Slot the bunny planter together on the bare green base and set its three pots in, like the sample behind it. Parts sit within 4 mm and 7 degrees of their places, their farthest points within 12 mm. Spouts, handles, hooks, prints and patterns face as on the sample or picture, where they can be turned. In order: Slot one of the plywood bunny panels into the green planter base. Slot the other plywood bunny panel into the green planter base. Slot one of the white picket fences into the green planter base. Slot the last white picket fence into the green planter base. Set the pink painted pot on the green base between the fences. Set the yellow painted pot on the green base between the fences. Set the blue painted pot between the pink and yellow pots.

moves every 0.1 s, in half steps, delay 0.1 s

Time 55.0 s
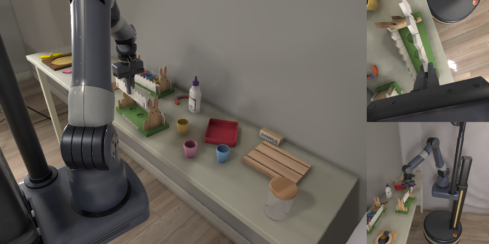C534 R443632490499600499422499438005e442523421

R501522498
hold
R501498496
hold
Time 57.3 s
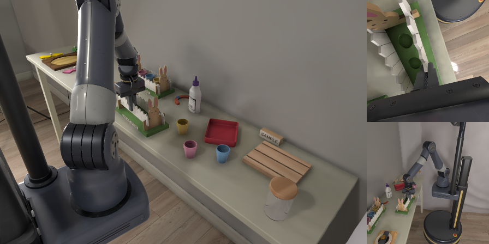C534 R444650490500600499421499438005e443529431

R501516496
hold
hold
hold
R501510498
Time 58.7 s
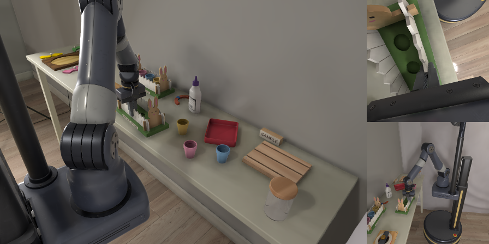C534 R444656489499600499422499438010e443532434

hold
hold
hold
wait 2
R501480498500500500508
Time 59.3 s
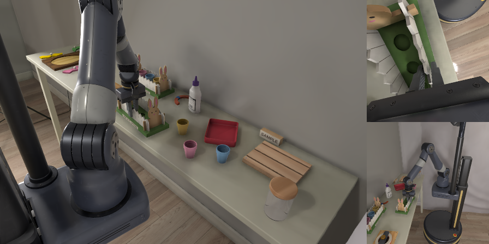C534 R444656489499600499422499438017e443532434

R501462498
R501442496
R502428494500498500540
R508418490501494498540
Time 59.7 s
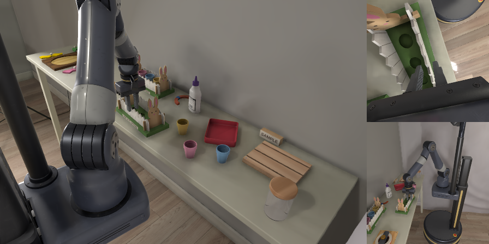C534 R444646489499600499422499438029e443529430

R515416482499488497537
R528420470500476496500
R541430460500468494500
R547450454499464491500
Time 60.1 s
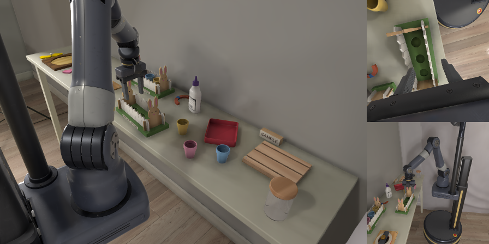C534 R448629485502600500431501428065e443521417

R548464452499462491500
R548476452499462491500
R548484452499464491500
R547490454499464491500
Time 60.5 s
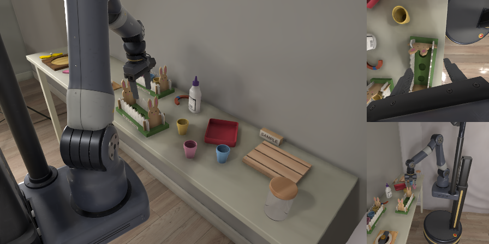C534 R457622476507600501451504413071e445515405

R545494453499462491500
R545498453499462491500
R545502453499464491500
R547504454499462491500
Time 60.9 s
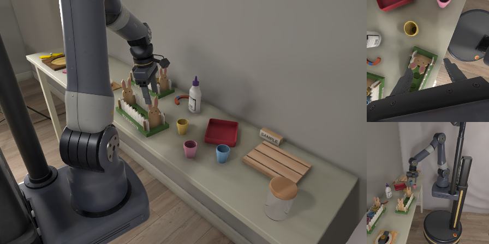C534 R469621465513599504482507402071e446513396

R547506454499462491500
R547510454499462491500
R547512456499464491500
R545516455499464491500
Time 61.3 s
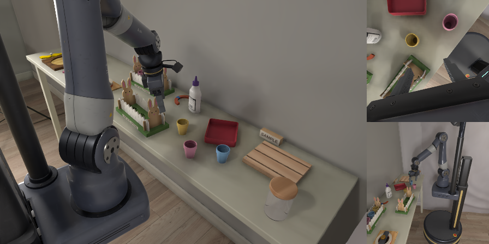C534 R479623455517598509511507401071e446511389

R545518453499462491500
R545522455499462491500
R547524456499462491500
R547530456497462490500
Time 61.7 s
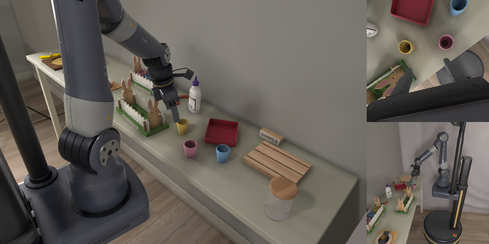C534 R489627445520597514539505408071e447511385

R545536455497464490500
R542544456498464493500
R538550461498468493500
R527548474500478496500
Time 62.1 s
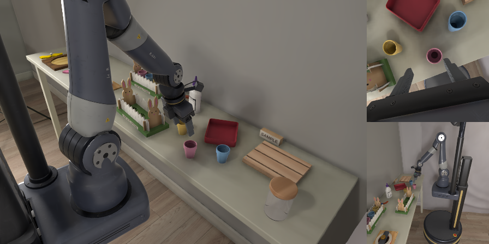C534 R499636436521596519562502422071e451511386

R514538486499488497500
R505520493499494497500
R501506496
hold
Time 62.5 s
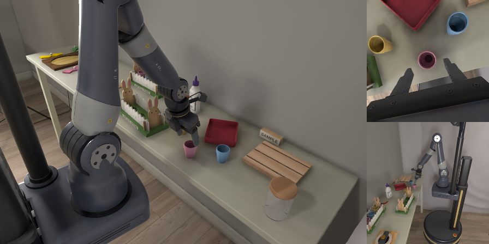C534 R501643433521596520569500427071e458513391

hold
R503512503
R506526507
R508538507
R510540508
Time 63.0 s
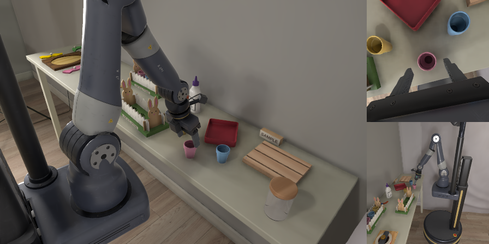C534 R502645434521596520569500427071e461514394

R508534507502500501500
R504524506
hold
R502502501
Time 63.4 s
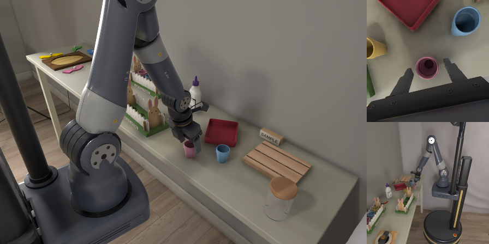C534 R504652436521596521569501427071e468518401

hold
R501500498500500500474
hold
hold
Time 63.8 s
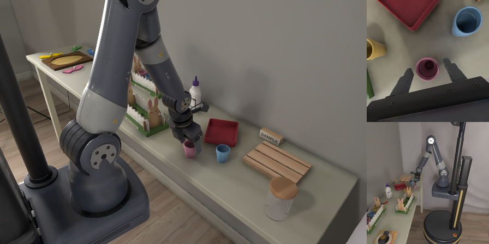C534 R504653436521595521569501427068e469518401

hold
hold
hold
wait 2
R499480497
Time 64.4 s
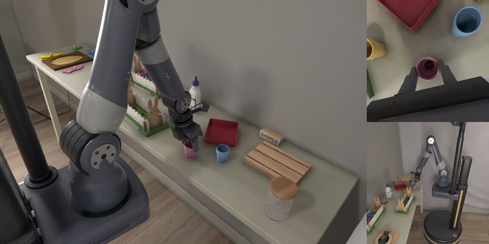C534 R504653436521595521569501427047e469518401

R499460497
R498438499
R499424502
R493416508500498500500
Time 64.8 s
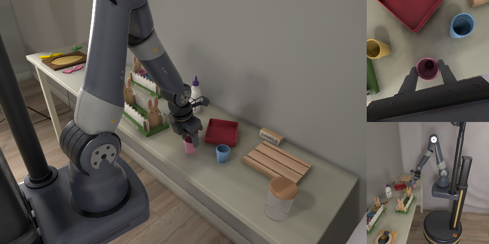C534 R504646436521595521569501427047e462515395

R484416515500496500500
R471418532500494500500
R459420547500490500500
R449430558500488500500
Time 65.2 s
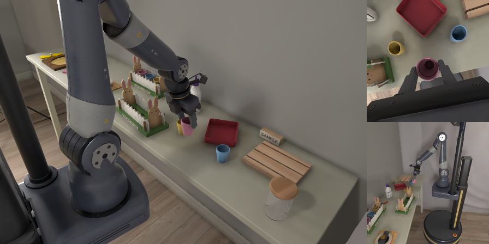C534 R500627440521595522571501429047e448511383

R442440568500486500500
R438454573500484500500
R434462578499482502500
R431472581501482503500
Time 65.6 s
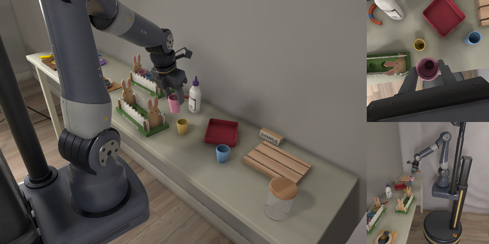C534 R488614454519595523578500437047e443510379

R429480582502482501500
R429488582502482501500
R429496582501482503500
R429508582501482503500
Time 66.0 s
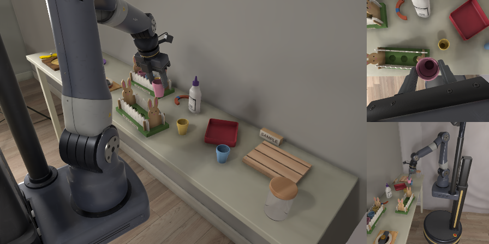C534 R472609472516595525586500448047e444511386

R431516583500482500500
R431528581500482500500
R436540574502484501500
R442554568502486501500
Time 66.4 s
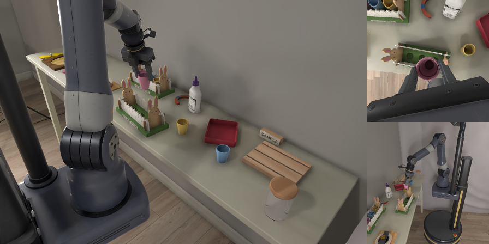C534 R457612490512596526592500460047e443514401

R450568558501488503500
R463578542501490503500
R477582528502492501500
R485578518
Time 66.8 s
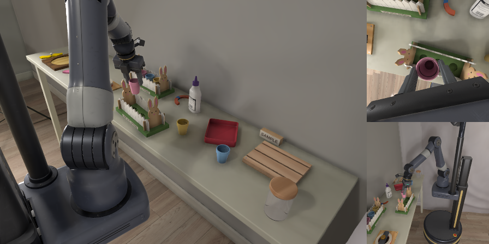C534 R445627503509596527595500469047e441520417

R489572511
R493554508
R493536508
R496518505
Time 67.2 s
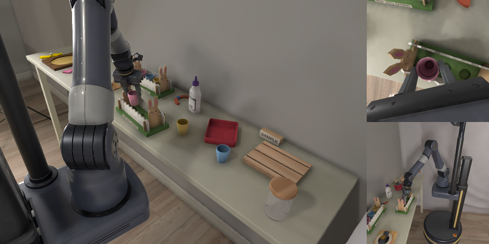C534 R443642506508596528595500470047e440527428

hold
hold
hold
R497510501
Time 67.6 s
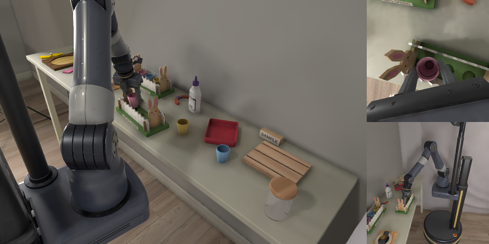C534 R442645507508596528595500470047e439528430

R494522504
R495524502
R497518501
R500514500
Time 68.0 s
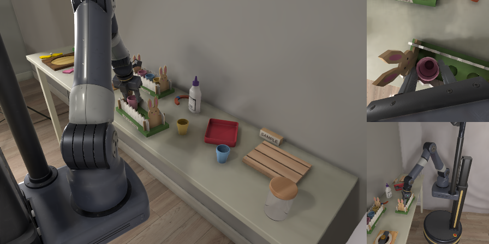C534 R441648508509596528595500470047e439530432

R501512498
R501506498
hold
R501500498
hold
R501500498500500500507
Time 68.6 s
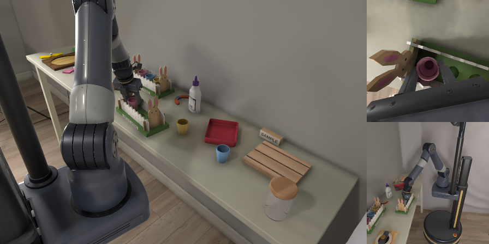C534 R441651508509596528595500470047e439532434

hold
R501498498
hold
hold
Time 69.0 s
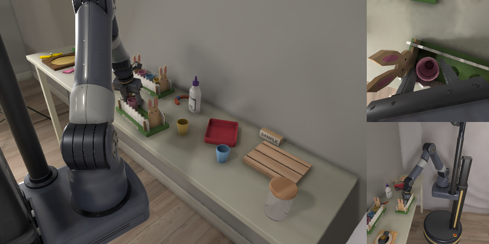C534 R441651508509596528595500470054e439532434

hold
R501484498
R502466494
R509452488
R513444483
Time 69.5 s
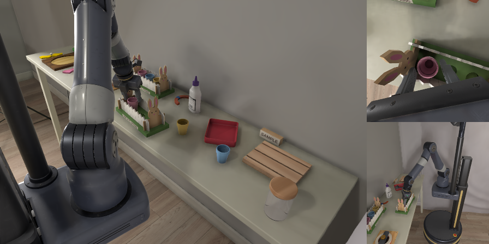C534 R442646508509596528595500470054e439530432

R513432483
R509422488
R505416493
R505416493500502500517
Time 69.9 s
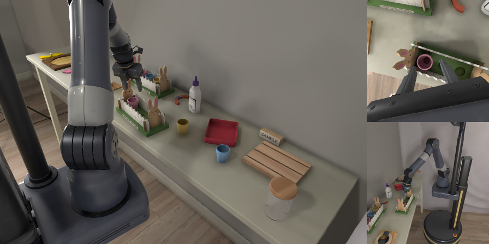C534 R444633505508595529595501470054e440523422

R522422482500508500500
R544432467503514499500
R563452451503520497500
R578472440503526497500
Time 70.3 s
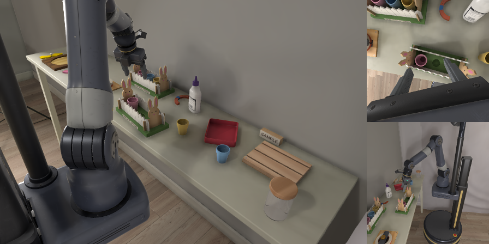C534 R450615501511595529593501463071e442517411

R584488435503528497500
R587500434503530497500
R586512436503530497500
R584522435503528497500
